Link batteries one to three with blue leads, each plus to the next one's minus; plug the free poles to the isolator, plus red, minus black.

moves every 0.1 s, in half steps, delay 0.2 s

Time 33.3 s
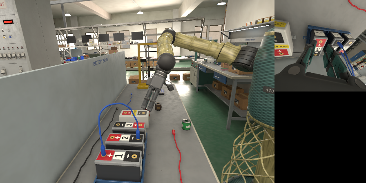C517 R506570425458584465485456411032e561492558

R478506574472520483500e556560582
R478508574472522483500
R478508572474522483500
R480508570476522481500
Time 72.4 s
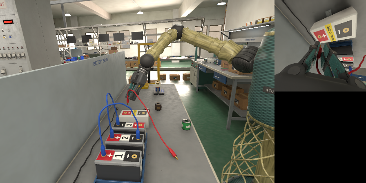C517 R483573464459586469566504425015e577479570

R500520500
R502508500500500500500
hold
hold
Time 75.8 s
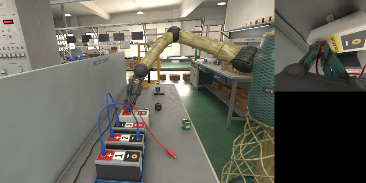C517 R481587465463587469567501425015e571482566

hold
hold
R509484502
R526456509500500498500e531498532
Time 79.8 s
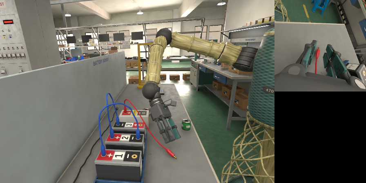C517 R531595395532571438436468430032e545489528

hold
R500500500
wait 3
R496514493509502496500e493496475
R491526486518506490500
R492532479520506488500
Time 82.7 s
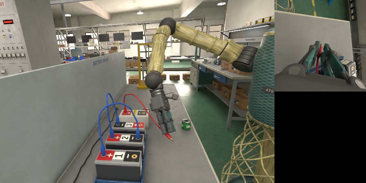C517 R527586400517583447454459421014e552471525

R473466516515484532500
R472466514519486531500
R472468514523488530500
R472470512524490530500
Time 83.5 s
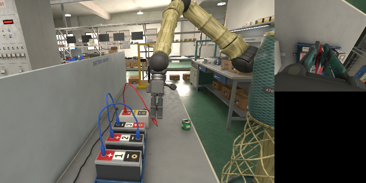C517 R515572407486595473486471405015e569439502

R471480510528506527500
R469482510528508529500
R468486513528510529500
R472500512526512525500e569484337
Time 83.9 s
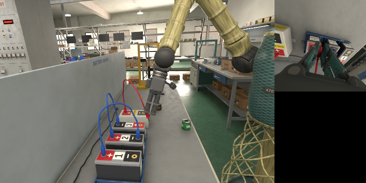C517 R509568409466594493488488402015e583425473

R473512510521510522500e550506355
R483524506516508517500e534516385
R494526501510506510500e520518418
R502518500505504505500e512514449
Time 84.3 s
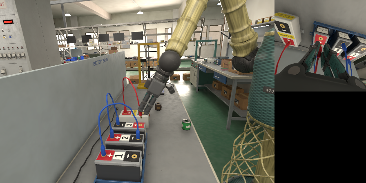C517 R503569412452587509482500402015e594424445

R502508500503502504500e508506472
R502504500500500502500e504502489
hold
hold
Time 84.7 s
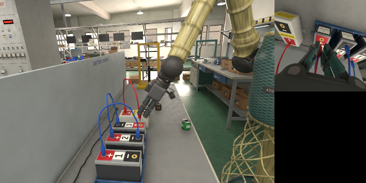C517 R503572411449585512480502402015e596426437

R500500500
R500502500
R500514502
R502526502
R502526500
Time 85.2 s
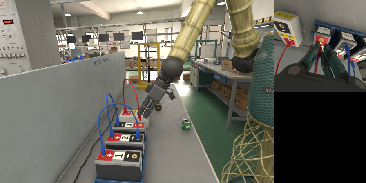C517 R503573412450585512480502402015e596427436

R500518500
R500514500
R500516502
hold
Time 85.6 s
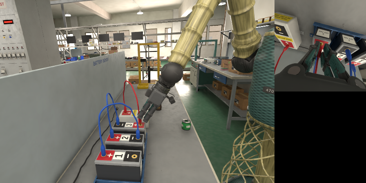C517 R504578412450585512480502402015e596430430

hold
hold
R500512500
R500522500e488512492
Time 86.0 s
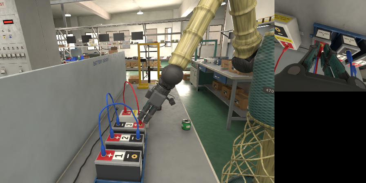C517 R504579412449585512480502402014e596431428

R500532500e482518493
R502534500e476518501
R500534500e473514508
Re477508515
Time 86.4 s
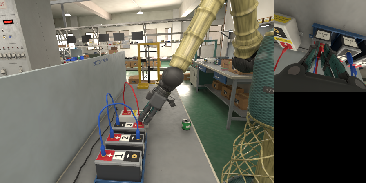C517 R504582412448584512480502402015e596433425

hold
hold
hold
R498508500
R498498500
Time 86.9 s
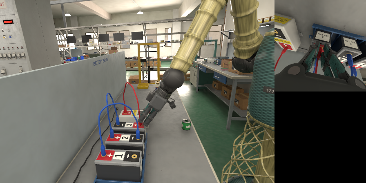C517 R504582412447584512480502402015e596433424

R498494500
hold
hold
R500496498500500500517
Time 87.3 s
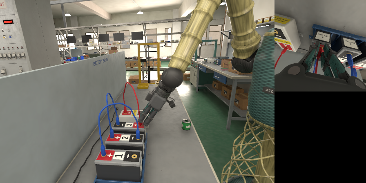C517 R504582412450586512480502402015e593432431

hold
hold
hold
R504496499
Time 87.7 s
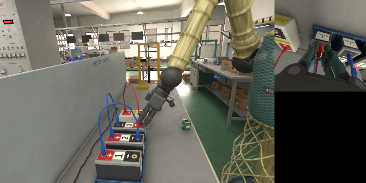C517 R504582412450586512480502402032e592431432

R522472498502500500500
R539446500506498499500
R537432519516492497500
R525434544525486491500e503458593
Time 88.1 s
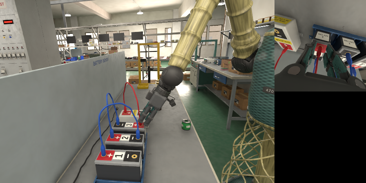C517 R506578411450586513481503402032e597427435

R504446560530482488500e488470599
R492458569530480488500e484482583
R487466568530480488500e485490566
R485470566531480490500e487494554
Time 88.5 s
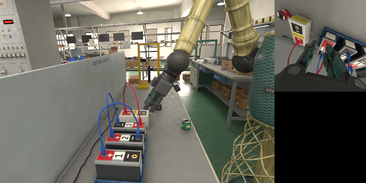C517 R510565421453585523492522403032e596420454

R483474565528478488500
R480478563526478489500
R480478563526478487500
R482476561526476487500e493500544
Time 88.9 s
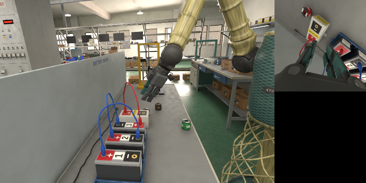C517 R507558436456583533510542410032e594418465

R482478561526476487500e492500549
R482480563523476485500e491500547
R480480563521476483500e494500548
R480480561521476481500e492502551
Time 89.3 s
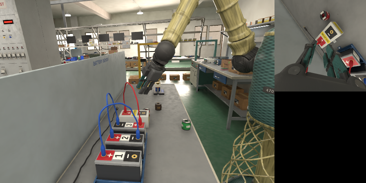C517 R503553449458581541530556423032e592418476

R480482563520476480500e490506553
R476486562520476480500e488508551
R474490562518476478500e484512550
R472492563518478478500e481514549
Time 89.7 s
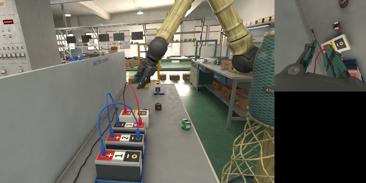C517 R498549463461580546552560439032e590419487

R470496563518480476500e477520546
R468502564519480474500e473524538
R464508563519482474500e466530532
R463514559519484472500
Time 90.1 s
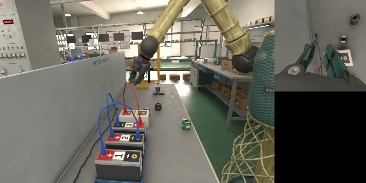C517 R492548477468580551571556457032e585423498

R460522555519486472500
R457532552519488472500
R454540546519490472500e439556492
R453548540520490469500e434564485
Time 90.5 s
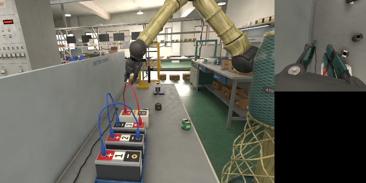C517 R483552490479578558586543473032e575432501

R454558534521492471500e428570470
R455564528523494473500e428578458
R453568522525496472500
R451572522525498472500
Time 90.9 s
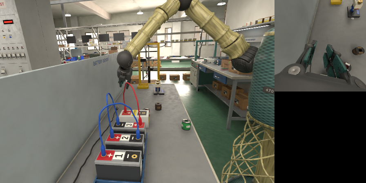C517 R473563498492572569595526483032e560447495

R450578525525498474500
R452582526526498476500e433620451
R458580525523500481500
R466574525518500486500
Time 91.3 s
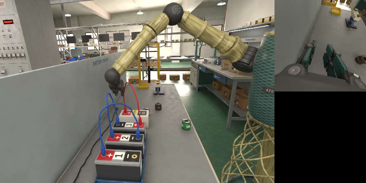C517 R462579503505559581599508488032e545471484

R480558520511498494500
R490540512
R497520505
R500508502500500502500
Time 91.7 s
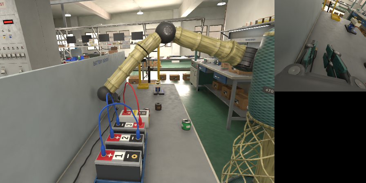C517 R456594508511549587599500488032e538488479

hold
hold
hold
hold
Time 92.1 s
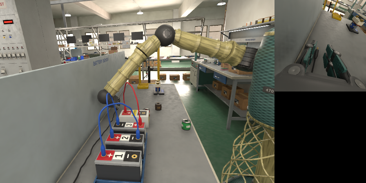C517 R455596509510549587599500488032e538489479

hold
R498526513
R497550525e489538517
R497554525502500498500
R497538517
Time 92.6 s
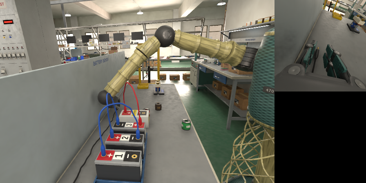C517 R455601511510549587599500488032e537493480

R501518504500498500500
hold
R502502500498500500468
hold
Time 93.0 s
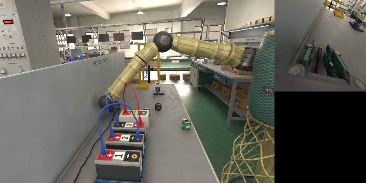C517 R455606513510548587599500489032e536497481

R500502500500500500500
hold
hold
R502500500
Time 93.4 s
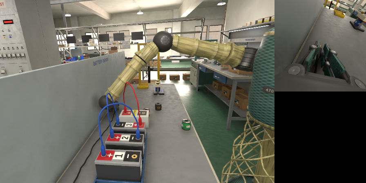C517 R454607513510549587599500489015e536497481

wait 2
R519476514497504507500
R539452529493506514500
R552436534491510524500
R561442530488514529500e539398553
R560452524488516531500e542406555
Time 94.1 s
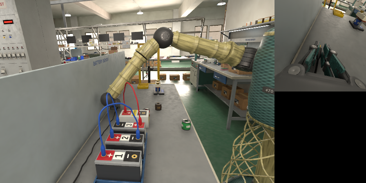C517 R460600518508552585599507486015e540483486

R558458525488518533500e544414546
R560460522490518533500e547420539
R559460519490516533500
R557462517490516533500
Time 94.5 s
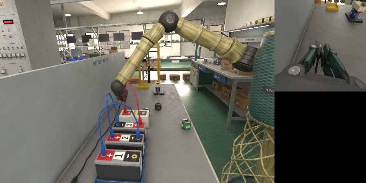C517 R472590523504561579592529473015e550463496

R557466517490518533500
R557468517492518530500e548440525
R555468517492518530500e548442525
R555468517492520532500e549444519
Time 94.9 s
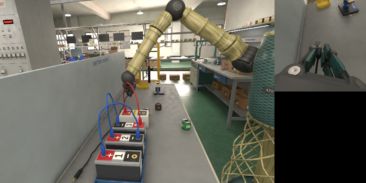C517 R485583528497566575578548460015e560449502

R554468515494520532500e549448512
R554468515494520530500
R554468513494520530500
R554468513494520532500
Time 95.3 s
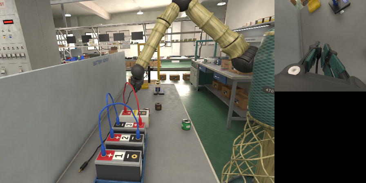C517 R496576531491569572558562448015e571437505

R555468511494522530500e549456502
R557468507494524530500e550458506
R556468505494524530500e551460500
R556466497493524528500e551460492
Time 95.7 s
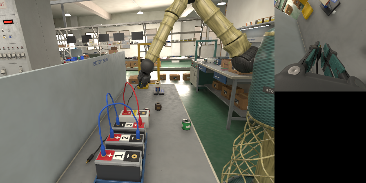C517 R508569534485570570534570437015e582427505

R556464486493524528500e552460487
R552468473493524528500e547466482
R545472460493526526500e542472475
R532480445491526524500e528478470
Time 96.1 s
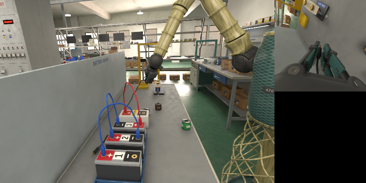C517 R520562533482570569506571430015e593419502

R519486433491526524500e517484464
R505494425489526525500e505492462
R494498422488526523500e499498464
R485504419486526523500e493502467
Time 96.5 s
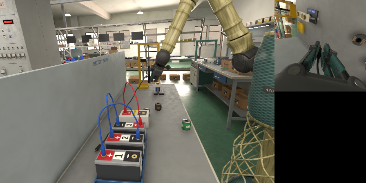C517 R527558521481571568479565427015e598415494

R481508418484526524500e489506467
R476510415482526522500e486506470
R474510411480524522500e486508472
R471514408478522523500e485508475
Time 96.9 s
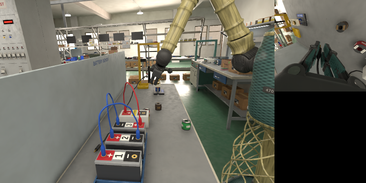C517 R524560503481574564454551427015e595416487

R466514405476518521500e485510475
R465516401474516522500e485510475
R465518397474514522500e484512471
R465522397473510520500e482514463
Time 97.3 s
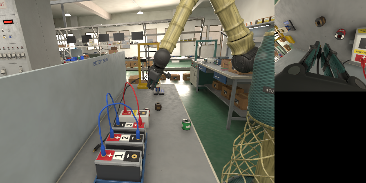C517 R517563483478581555436530430015e592418480

R467530401475508517500e481516457
R472542414479504517500e477522448
R477550429482502514500e476526444
R485550458487500509500e478524451
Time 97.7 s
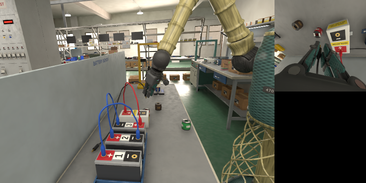C517 R510569461471586542427508432015e587422470

R494540483e481520465
R500524498498498502500e490512480
R500512502
hold
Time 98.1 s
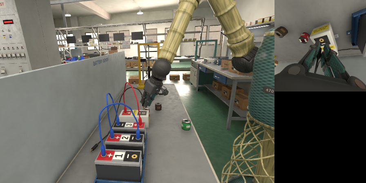C517 R508578453467587536427500432015e584426462

hold
hold
hold
R498510500
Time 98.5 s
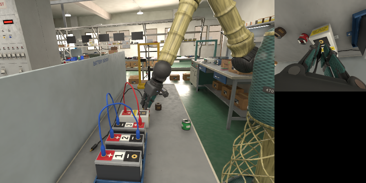C517 R508579454466587535427499432015e583427462

R498522500498500502500
R498524498
R500518498
R502514500
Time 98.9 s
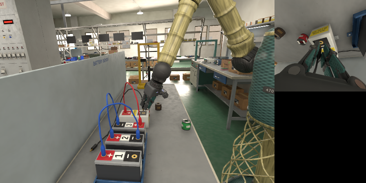C517 R507582454465587535427498432015e582428458

R502516502
R500520500e488512492
R500522500e486514493
R500528500e487518484
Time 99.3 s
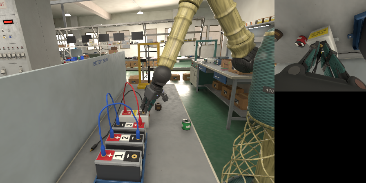C517 R507586454465587535427498432015e581430455

R500532500e484520481
R500530500e483518495
R498520500497500496500e487510507
Re487510507
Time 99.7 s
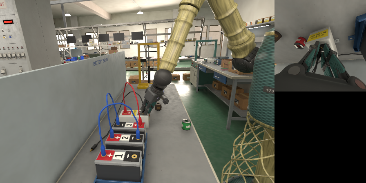C517 R507589454464586536427498432015e580432452

hold
hold
R498508500
R498496500
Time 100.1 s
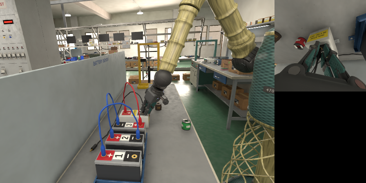C517 R507589454464586536427498432015e580432451

R498494500
hold
hold
hold
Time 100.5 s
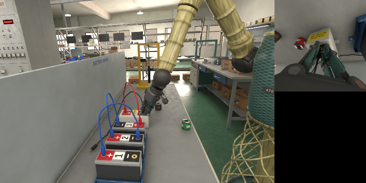C517 R507589454466587535427498432015e579432455

R500496500500500502517
hold
hold
R500498498
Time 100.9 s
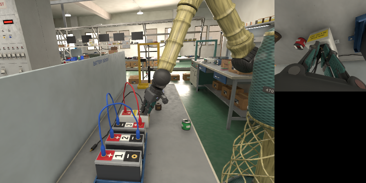C517 R507588454465587534427498432028e580431454

R500484490
R503456473
R501428465e530466545
R492408473e532460565
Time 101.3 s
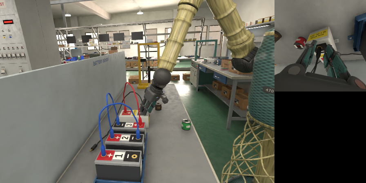C517 R507586452465587535427498432032e582429456

R482402489e531462571
R473402506500500498500e529466574
R468402515495504497500e524474589
R466404523485510497500e519480612
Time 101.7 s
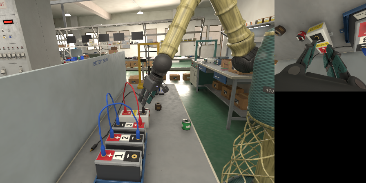C517 R505566448465587535427498432032e589421470

R463410530475516497500e516490625
R462416534471520496500e512500626
R463420530471520496500e508508619
R462424524471520496500
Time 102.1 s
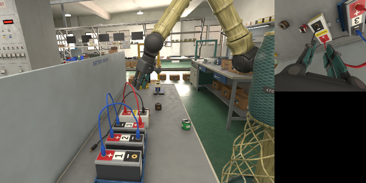C517 R497545453470592525421491439032e593418496

R457430519468520494500
R450438514468518492500
R444458503470518492500e470540561
R438482486470518492500e453546540
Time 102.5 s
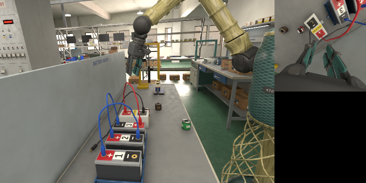C517 R488529458476597507413482455032e592423516

R439504470470518492500e446550525
R443524463470518492500e443552520
R453540461470518492500e445556519
R459548461468518492500
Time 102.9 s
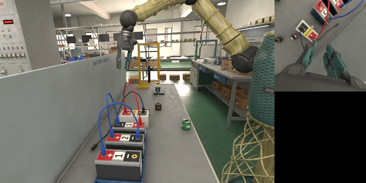C517 R476526455483598488406480471032e581433523

R463554461468516492500
R467556458468516492500
R468560455468516492500
R470564455465514491500e451578530
